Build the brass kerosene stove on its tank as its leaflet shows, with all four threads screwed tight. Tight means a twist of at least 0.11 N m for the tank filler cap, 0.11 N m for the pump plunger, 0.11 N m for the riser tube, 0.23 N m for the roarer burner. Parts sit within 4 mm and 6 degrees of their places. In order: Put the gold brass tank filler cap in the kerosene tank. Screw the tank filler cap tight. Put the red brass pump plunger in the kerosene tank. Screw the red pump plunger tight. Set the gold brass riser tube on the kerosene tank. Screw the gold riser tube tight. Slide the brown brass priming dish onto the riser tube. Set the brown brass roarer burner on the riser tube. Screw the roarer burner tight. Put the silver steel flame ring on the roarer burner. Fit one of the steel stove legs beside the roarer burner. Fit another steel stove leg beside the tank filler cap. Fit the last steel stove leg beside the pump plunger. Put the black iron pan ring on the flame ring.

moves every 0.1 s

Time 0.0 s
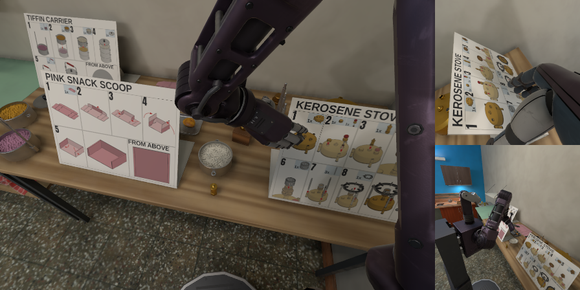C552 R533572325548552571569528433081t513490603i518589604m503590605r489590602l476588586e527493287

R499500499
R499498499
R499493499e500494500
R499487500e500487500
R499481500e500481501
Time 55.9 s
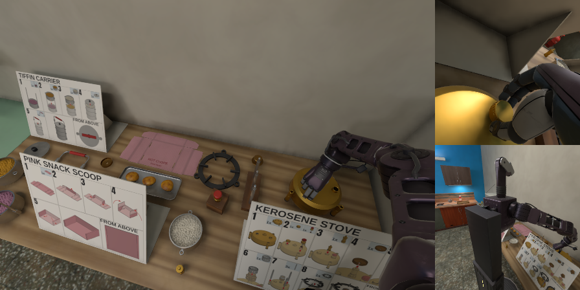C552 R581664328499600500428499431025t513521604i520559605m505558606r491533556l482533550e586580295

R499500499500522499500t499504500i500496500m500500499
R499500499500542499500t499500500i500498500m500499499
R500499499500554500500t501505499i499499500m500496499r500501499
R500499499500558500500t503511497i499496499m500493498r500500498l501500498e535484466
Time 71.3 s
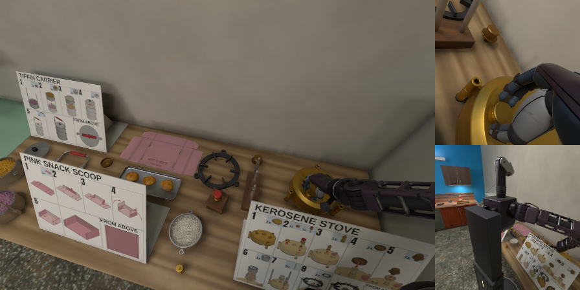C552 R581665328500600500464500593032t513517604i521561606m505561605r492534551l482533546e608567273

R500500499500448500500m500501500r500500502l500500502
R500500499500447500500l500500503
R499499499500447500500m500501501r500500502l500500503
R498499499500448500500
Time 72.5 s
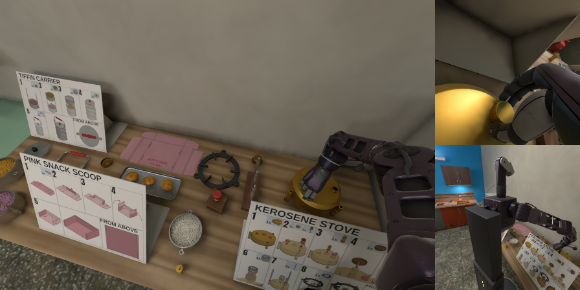C552 R581665327499600500436500423027t513520604i520559606m505559606r491533555l482533550e583580298

R499499500500487499500t500504500i500495500m500495500e488497510
Rt499500500i500499500m500499500
Rt500506499i500497499m500498499r500500499
R500499499500500500500t501511497i499493498m500495497r500500497l501500498
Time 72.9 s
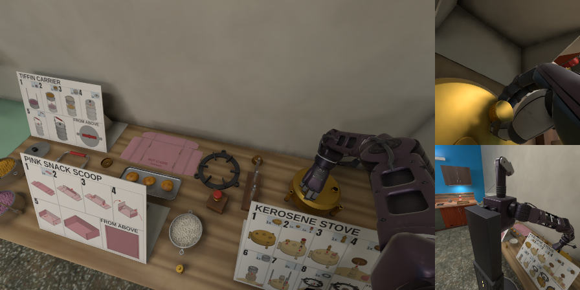C552 R581665328500600500445500417023t513521604i520557606m505557606r491533555l482533550e580579300

Rt501515496i499492498m500493497
Rt501516495i499491497m499492496
R499499499500501500500t502524491i498486495m499487495r500500498l501500498
R499499499500502500500t503526490i498485495m499486495r500500498
R499499499500506500500t503527489i498484495m500485494r500500498l500500498
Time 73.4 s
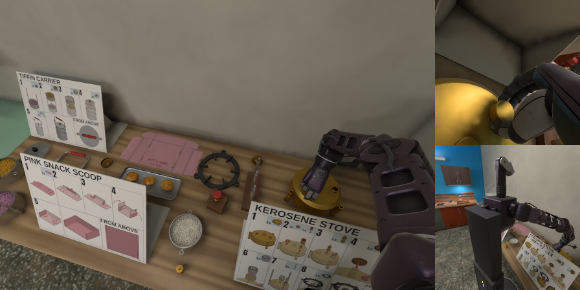C552 R581665328500600500444500417020t513523604i520556605m505556605r492533552l483533547e580579300

R499499499500511500500t502524491i498486496m500487495r500500498l500500498
R499499499500519500500t501518494i499489497m500490496r500500498
R499499500500525500500t502519494r500500498l500501498
R499499500500530500500r500501498
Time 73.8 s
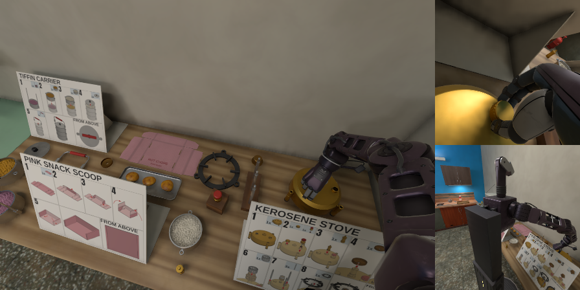C552 R581665328500600500426500433021t513523604i521556605m505556605r492533550l482533545e584579297

R499499499500531500500t502520493i498488497m499489496
R499499499501531500500t503523491i497487496m499487495l500501499
R499499500501531500500t503525490i497486495r500501499
R499499500500530500500t504525490
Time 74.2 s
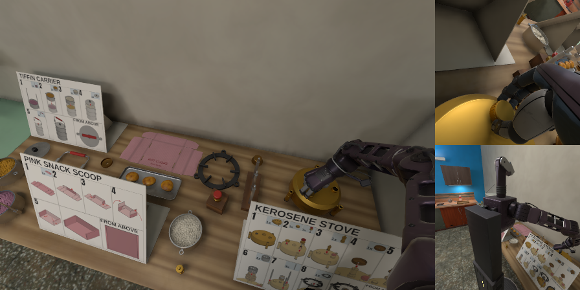C552 R581665328500600500404500472020t512523604i520556606m504556605r492534548l482535543e593576291

R499499500500530500500t504526490i498485495m500487495r500501499
R499499500500531500500r500501499
R499499500500531500500t504527489m500487494
R499499500500530500500r500501500
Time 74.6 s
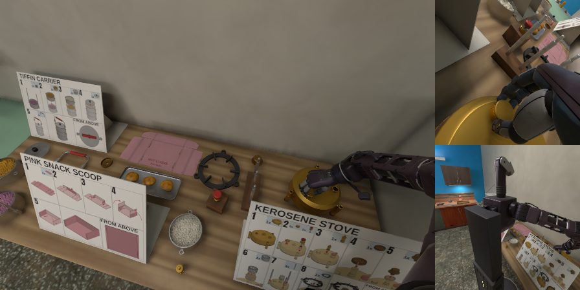C552 R581665328500600500401500515019t511523604i521555605m504555605r492535547l482535543e600572284

R499499500501530500500
R499499500501531500500
R499498500500530500500
R499498501500524500500t509527489i496486495
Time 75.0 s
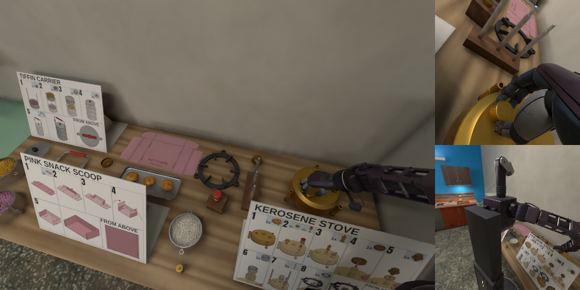C552 R581665328500600500416500554018t508524604i522554605m505556605r492536547l482535543e606569277

R499499501500516499500
R500499501500512499500t512527489
R500499501500511500500
R500499501501510500500t513528489
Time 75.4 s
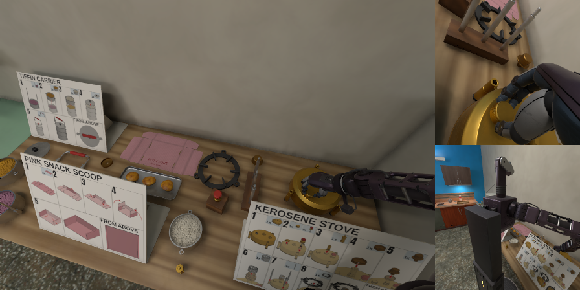C552 R581665328500600499429500570019t507524604i521554605m505556605r492536547l482535543e607569275

R499500500500498500500
Rt514528488i496486494
hold
hold
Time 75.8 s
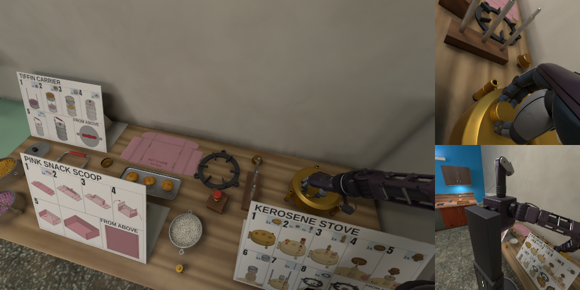C552 R581665328499600499427500568019t509523604i520554605m504556605r492536547l482535543e607569275

hold
Rt510521493i498489497m500491497
Rt503506499i500497499m500497499
Rt500499500i500501500m500501500
Rt500497500i500503500m500503500
Rt501494500i499505500m500505500
Rt503491500i499510500m500509500r500499504l500499503
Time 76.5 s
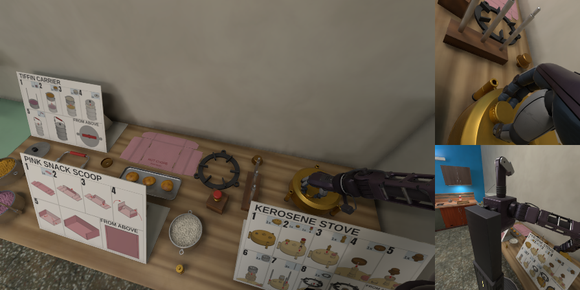C552 R581665328499600499427500569026t509519604i520558605m504559605r492536547l482535543e607569275

R499499499t503493500i500508500m501506500r500499503
Rt503497500i500504500r500498504l501498505
Rr500499504
Rl500500502
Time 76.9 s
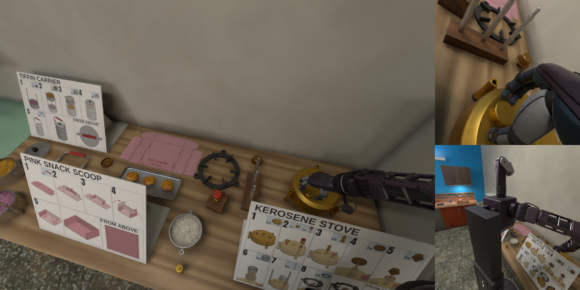C552 R581665328499600499427500569039t512513604i520565605m505565605r492534552l482533548e607569275

Rr500501503l500500502
Rr500500502
hold
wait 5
R499488499501498500500
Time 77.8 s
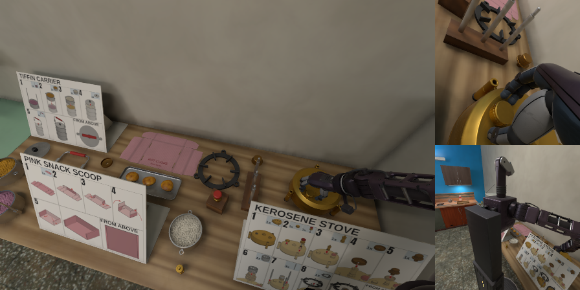C552 R581665328499600499427500569039t512514604i520565605m505565605r492534555l482533550e607569275

R499475499502495501500t500496500i500504500m500504500
R496463499504490502500
R491457499506485503500
R483455499507482504500e509484483
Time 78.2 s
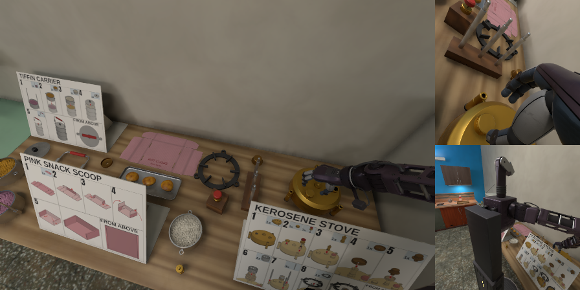C552 R579652328497600505419495558045t512510604i520568605m505568605r492534555l482533550e610561270

R476458499507482504500e507491484
R466466500506482503500e503496493
R458474500506482502500e499496504
R450482501506481501500e494497516
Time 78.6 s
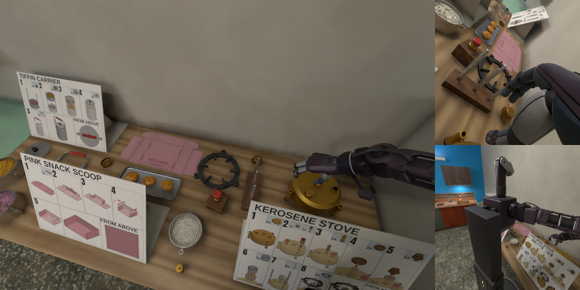C552 R566637328490599513407486535046t512510604i520569605m505569605r492534555l482533550e612558268

R447489501506481500500e490498524
R444494502505480499500e486500530
R442497502504480498500
R443501503502481497500
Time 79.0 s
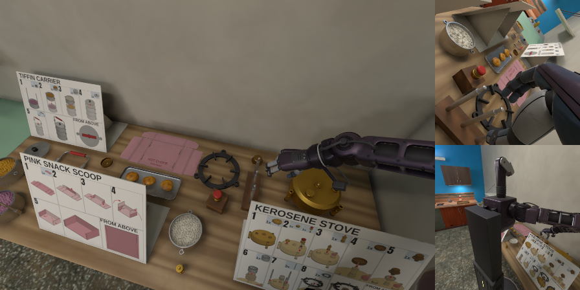C552 R544634328488598517401486506046t512510604i520569605m505569605r492534555l482533550e606557279

R443505503501481496500
R444509503500481495500
R445512502499481495500
R447516500497481494500
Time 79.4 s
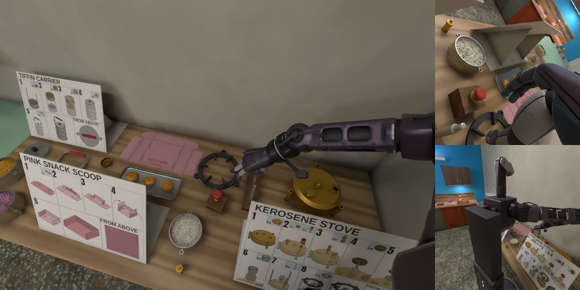C552 R521638330490599513403493479046t512510604i520569605m505569605r492534555l482533550e590558298

R451519498496482494500
R455524496495482494500
R462529495495483494500
R475530496495486494500
